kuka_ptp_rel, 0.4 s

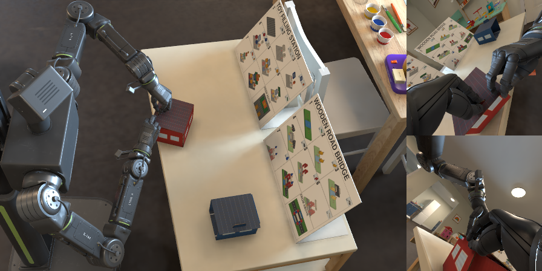R joints 31 12 -72 107 -17 -7 54, 357 227 99, 21 86 -47, 20 43 88, 0, tips 9 33 103, 19 37 101, 6 50 105, -9 35 47, -18 35 43. L joints 103 91 -108 139 72 -56 30, 386 272 110, -5 -1 -100, -92 40 4, 1, tips 14 -30 104, 19 -43 106, 5 -44 105, -11 -42 101, -23 -42 92. Torso joints 600. Base. Camera 437 -871 1680, 6 55 -83, 100 0 7

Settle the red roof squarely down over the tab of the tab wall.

R: PTP_REL {A1 -0.07, A2 -0.11, A3 0.01, A4 -0.16, A5 -0.04, A6 0.08, A7 -0.05}
R: GRIP(8.0)
R: SET_thumb({thumb_x 0.8, thumb_y -3.6, thumb_z -0.2})
R: SET_index({index_x 2.0, index_y 7.1, index_z 1.7})
R: SET_middle({middle_x -0.4, middle_y 0.7, middle_z -0.1})
R: SET_little({little_x -0.3, little_y -1.0, little_z 3.2})
L: PTP_REL {A1 0.67, A2 0.19, A3 1.26, A4 0.02, A5 1.77, A6 -1.22, A7 -0.65}
L: GRIP(16.2)
L: SET_thumb({thumb_x -1.1, thumb_y 5.6, thumb_z 0.0})
L: SET_index({index_x -1.5, index_y -11.6, index_z -0.9})
L: SET_middle({middle_x -1.2, middle_y -6.5, middle_z -0.2})
L: SET_ring({ring_x 0.0, ring_y -8.8, ring_z 0.8})
L: SET_little({little_x 0.0, little_y -8.6, little_z -0.1})
